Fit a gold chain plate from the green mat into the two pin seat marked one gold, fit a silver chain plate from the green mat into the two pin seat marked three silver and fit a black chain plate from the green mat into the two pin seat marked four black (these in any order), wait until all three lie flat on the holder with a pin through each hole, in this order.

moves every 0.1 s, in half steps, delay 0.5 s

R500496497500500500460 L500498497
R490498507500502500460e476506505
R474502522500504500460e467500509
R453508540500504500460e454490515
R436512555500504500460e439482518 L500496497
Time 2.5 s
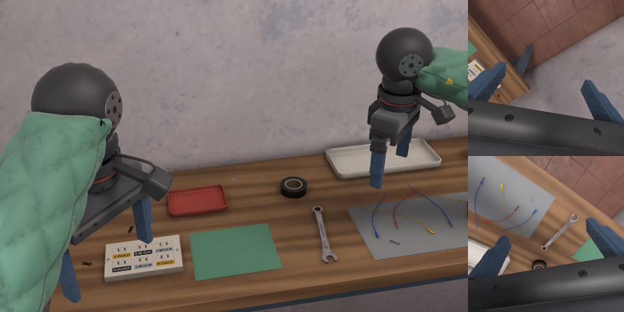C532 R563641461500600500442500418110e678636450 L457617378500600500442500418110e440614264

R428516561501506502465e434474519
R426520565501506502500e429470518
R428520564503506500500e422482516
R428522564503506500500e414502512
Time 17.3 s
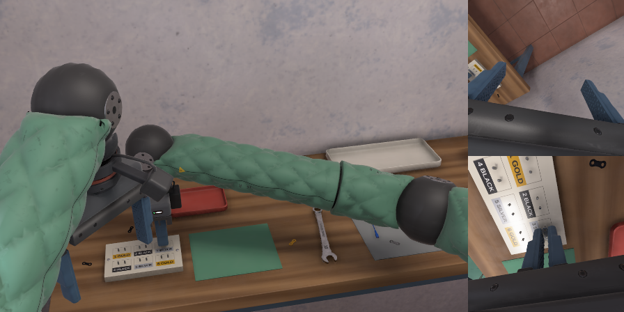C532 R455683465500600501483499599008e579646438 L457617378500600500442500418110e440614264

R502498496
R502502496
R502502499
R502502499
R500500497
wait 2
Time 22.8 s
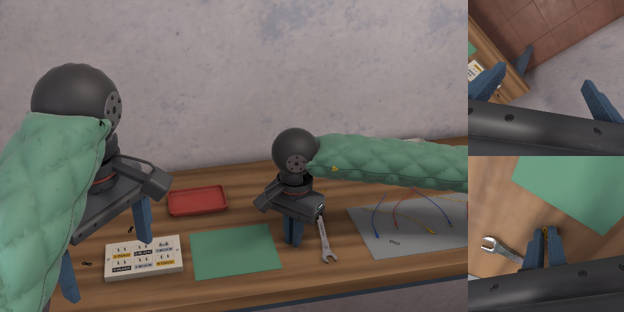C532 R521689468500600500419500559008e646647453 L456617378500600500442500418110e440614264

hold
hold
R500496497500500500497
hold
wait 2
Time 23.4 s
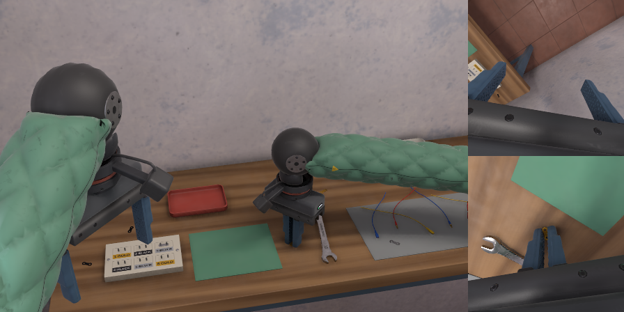C532 R521689468500600500419500559011e646647453 L456617378500600500442500418110e440614264

hold
R500490497
R496480498500502500500
R472468496500510500500
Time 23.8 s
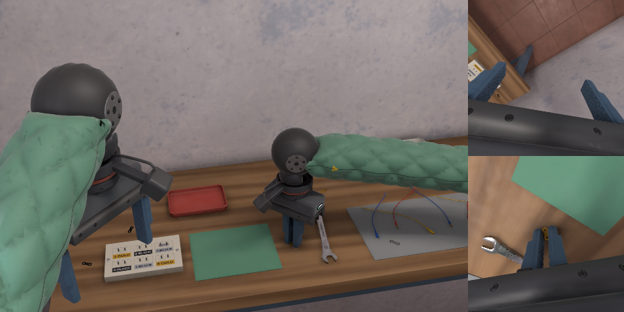C532 R521689468500600500419500559008e646647453 L456617378500600500442500418110e440614264

R445460493500518500500
R418464491500522500500
R403474490502524499500
R396480488503524500500 L500498497
R396484488501524502500
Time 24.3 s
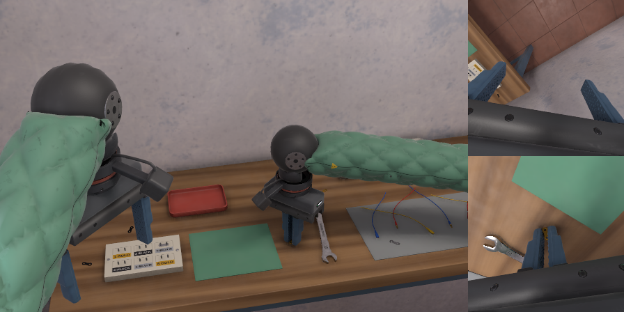C532 R517685468500600500422500563008e644647453 L457617377500600500442500418110e440614264

R398488491501524502500
R398488491501524502500
R397492489501524502500 L502496496
R396494488501524502500
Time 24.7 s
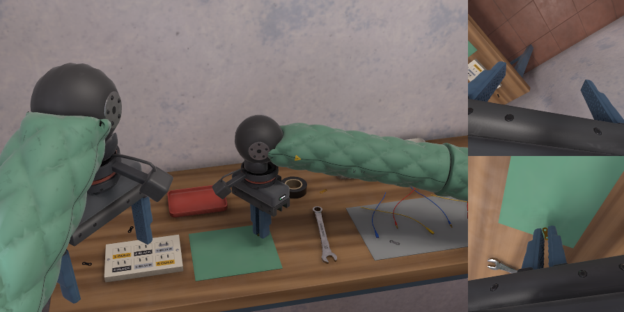C532 R499680466500600500433500574008e623647452 L456618378500600500442500418110e440614264

R397496489502522499500
R396496490503524500500
R394500489501524502500
R400502490501522502500
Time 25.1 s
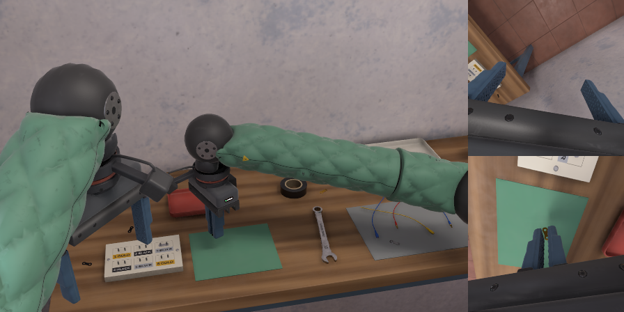C532 R474679464500600499450501586008e600647447 L456617377500600500442500418110e440614264

R407504489501524502500
R424508492503524500500
R445510493503520500500
R464510495501514502500
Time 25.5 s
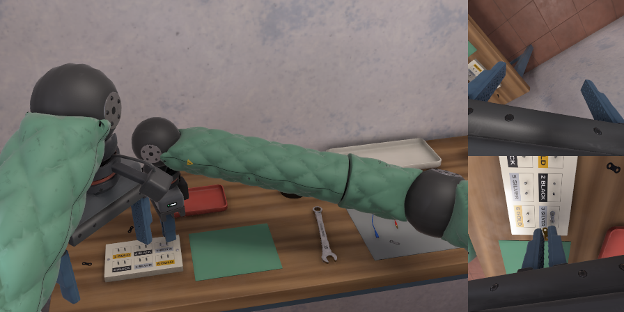C532 R454679463500600499464501593008e577643438 L456617377500600500442500418110e440614264

R484508499501508502500
hold
hold
R503496498501500502500
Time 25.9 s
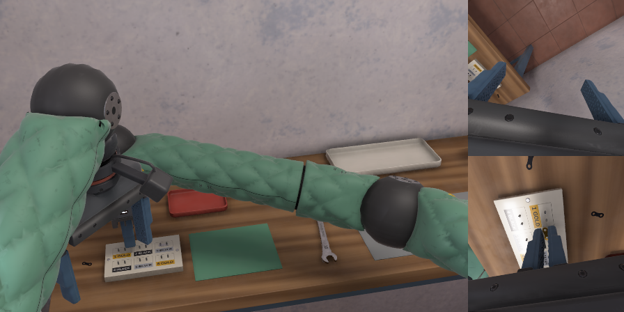C532 R436682461501600499481501598008e559639428 L456617377500600500442500418110e440614264

hold
R500496497
R500496497
R502498499
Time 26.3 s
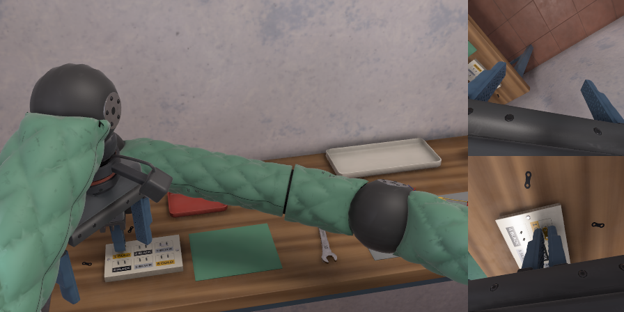C532 R434683461500600500483500599008e557638426 L456617377500600500442500418110e440614264

R503500500
R502500499
R500500497
R502502496
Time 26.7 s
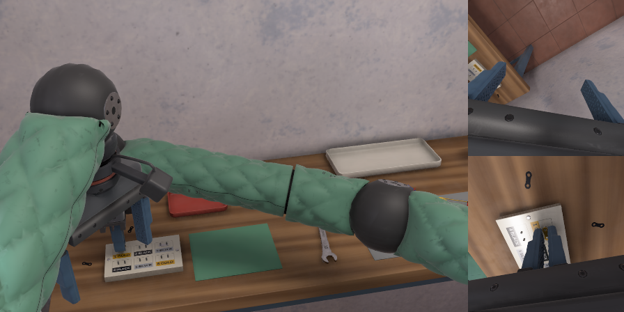C532 R434683461500600500483500599008e557638426 L456617377500600500442500418110e440614264

R503502498
R503502498
hold
R502500499
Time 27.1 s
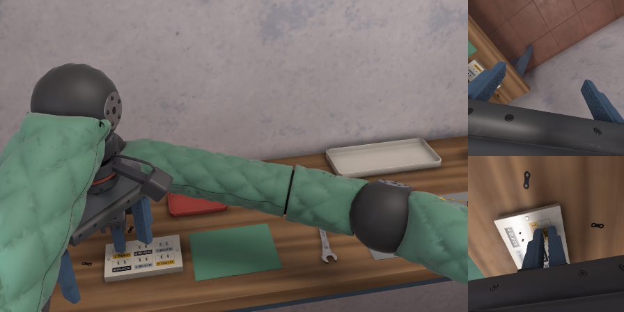C532 R434683462500600500483500599008e557639426 L456617377500600500442500418110e440614264

hold
hold
hold
R502498496
